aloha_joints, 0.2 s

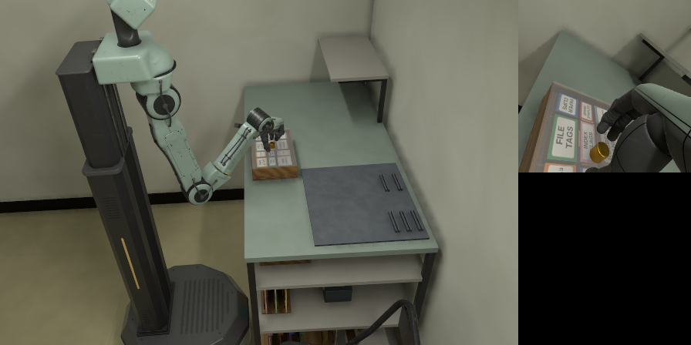R joints -24 5 130 28 -95 -28, 441 293 91, 7 15 -99, 41 90 17, 51, tips 20 19 148, 30 89 150, 8 89 150, -14 49 79. Torso joints 595. Base. Camera 359 -1313 1178, 1 79 -61, 100 -5 -5
[-0.425, 0.079, 2.261, 0.495, -1.652, -0.494, 0.44, 0.020, 0.019, 0.148, 0.030, 0.089, 0.150, 0.008, 0.089, 0.150, -0.014, 0.049, 0.079, 0.595, 0.000, 0.000, 0.000]

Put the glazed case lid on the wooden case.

[-0.424, 0.083, 2.267, 0.497, -1.658, -0.491, 0.46, 0.019, 0.017, 0.149, 0.030, 0.089, 0.150, 0.008, 0.089, 0.150, -0.014, 0.049, 0.079, 0.595, 0.000, 0.000, 0.000]
